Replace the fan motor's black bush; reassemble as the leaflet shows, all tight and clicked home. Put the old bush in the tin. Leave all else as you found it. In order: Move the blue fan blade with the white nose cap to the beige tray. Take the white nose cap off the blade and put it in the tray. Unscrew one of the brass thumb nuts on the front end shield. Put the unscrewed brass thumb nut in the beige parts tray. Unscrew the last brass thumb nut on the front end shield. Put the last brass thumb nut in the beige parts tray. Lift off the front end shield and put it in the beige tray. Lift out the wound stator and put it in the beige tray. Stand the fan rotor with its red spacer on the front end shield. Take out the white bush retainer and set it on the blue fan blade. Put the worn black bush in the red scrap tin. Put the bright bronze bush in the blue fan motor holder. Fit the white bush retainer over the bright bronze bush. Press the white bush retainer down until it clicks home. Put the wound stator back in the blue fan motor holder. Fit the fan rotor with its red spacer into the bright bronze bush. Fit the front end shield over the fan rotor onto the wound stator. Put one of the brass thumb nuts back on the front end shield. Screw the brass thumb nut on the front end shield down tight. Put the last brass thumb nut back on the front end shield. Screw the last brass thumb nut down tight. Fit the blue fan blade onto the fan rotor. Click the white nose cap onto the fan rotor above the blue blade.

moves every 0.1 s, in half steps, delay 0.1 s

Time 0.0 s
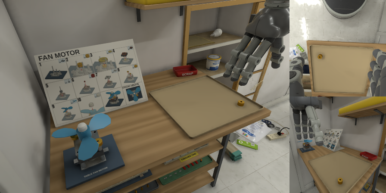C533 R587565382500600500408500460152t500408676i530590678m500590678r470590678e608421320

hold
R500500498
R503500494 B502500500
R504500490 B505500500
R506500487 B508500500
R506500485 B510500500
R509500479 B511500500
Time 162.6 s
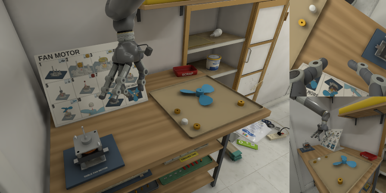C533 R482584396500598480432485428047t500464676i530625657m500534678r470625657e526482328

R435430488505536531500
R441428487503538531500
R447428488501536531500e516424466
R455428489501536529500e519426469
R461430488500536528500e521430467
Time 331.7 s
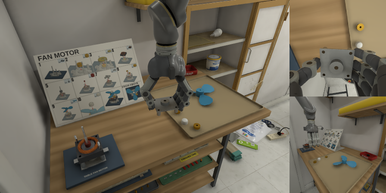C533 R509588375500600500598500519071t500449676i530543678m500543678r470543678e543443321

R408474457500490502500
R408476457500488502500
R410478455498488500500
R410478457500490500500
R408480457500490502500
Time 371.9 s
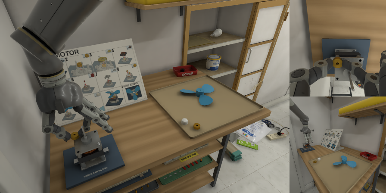C533 R441596351500600500593500538020t500477675i530606671m500520678r470605672e521482313

R500500502500456500500t500498500m500502500r500501499
R502500502500416500500t500497500m500502500
R502500500500396500500r500503498
R502500498500394500500r500503498
R500498498500394500500r500503498
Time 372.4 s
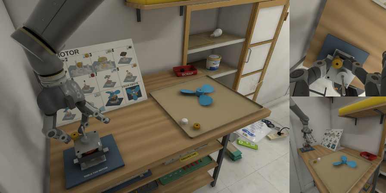C533 R441596352500600500551500586026t500473676i530608670m500523678r470602674e522481318

R500498500500394500500
R500498500500396500500i500505497m500501500r500509494
R500500500498402500500i500510493m500502500r500517488
R500500500500434500500
R502500500500476500500r500511492
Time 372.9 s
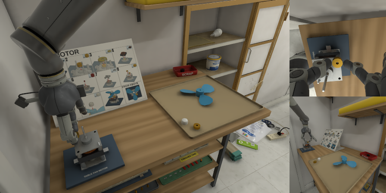C533 R441596351500600500459500591027t500473676i530614666m500524678r470607671e524481322

Ri500507494r500514489
Ri500507494
Rt500502500i500506494m500498500r500512490
Rt500504500m500495500
R500500498500502500500
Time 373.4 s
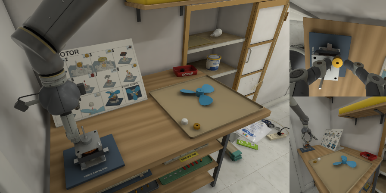C533 R441596351500600500454500589027t500474676i530623658m500524678r470623659e524481323

R500498498500504500500t500504500m500495500
R500498500500506500500t500503499i500500501m500494498r500501499
R500500500500538500500t500508497i500497503m500486494r500497502
R500500500500580500500t500513495i500493506m500479491r500493506
R500498498500602500500i500493506r500491507
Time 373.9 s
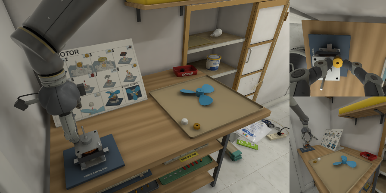C533 R441596351500600500475500597020t500477676i530623658m500520678r470620661e523481321

R500498498500606500500t500514495i500492506m500479492r500493505
R500498500500606500500i500492506r500494504
R500498500500606500500i500492506r500493505
R500498500500606500500i500492505r500492505
R500498500500602500500i500492505
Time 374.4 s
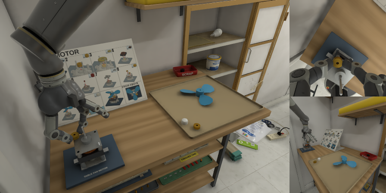C533 R441596351500600500570500571019t500477675i530612667m500520678r470609669e521481315

R500498500500568500500i500492505r500497502
R500498500502526500500i500492505r500497502
Ri500492505
Ri500494503r500499500
hold
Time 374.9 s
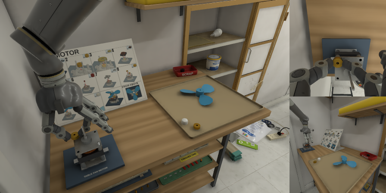C533 R441596351500600500593500537019t500478675i530600674m500520678r470603673e520482312

Rr500500499
Ri500498500r500497501
R502496502i500498501r500495502
Ri500498501r500494503
Rr500494503
hold
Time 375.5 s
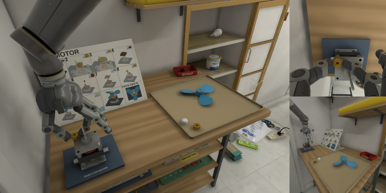C533 R441596351500600500593500537019t500477675i530595676m500520678r470598675e520481312

hold
Rt500508497m500487495r500499500
R502498500500490500500t500501499m500498499r500501499
R502498500500452500500t500499500m500501500r500502499
R500498502500414500500t500498500m500503500
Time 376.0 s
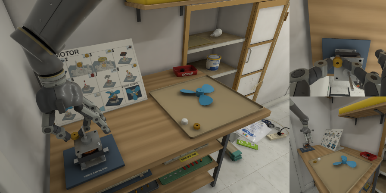C533 R441596351500600500585500552022t500476675i530595676m500521678r470595676e521481313

R500498502500398500500t500498500
R502500498500394498500
R502500498500392498500t500499500m500501500
R500500498498394500500
R502500500498396500500i500507496m500501500r500506497
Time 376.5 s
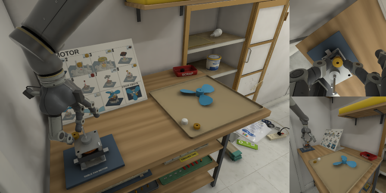C533 R441596351500600500501500600026t500474676i530595676m500523678r470597675e523481319

R502500500500402500500i500514493m500501500r500513493
R500498500500438500500i500518489r500518489
Rt500499500i500518488m500501500r500518488
Ri500514490r500515489
Ri500512491m500501500r500511492
